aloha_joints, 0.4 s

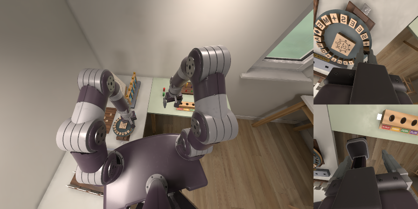R joints 4 4 39 110 0 27 -4, 358 -208 1008, 0 0 -100, 0 -100 0, 94. L joints -18 29 35 112 1 4 22, 337 101 894, 0 0 -100, 10 -99 0, 16. Torso joints 784. Base. Camera 8 -16 1644, 50 -12 -86, -23 -97 0
[-0.306, 0.509, 0.603, 1.959, 0.024, 0.067, 0.385, 0.17, 0.065, 0.068, 0.679, 1.926, 0.000, 0.468, -0.065, 1.00, 0.784, 0.000, 0.000, 0.000]

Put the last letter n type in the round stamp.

[-0.307, 0.541, 0.617, 1.935, 0.033, 0.042, 0.375, 0.00, 0.065, 0.068, 0.680, 1.926, 0.001, 0.468, -0.066, 1.00, 0.784, 0.000, 0.000, -0.001]
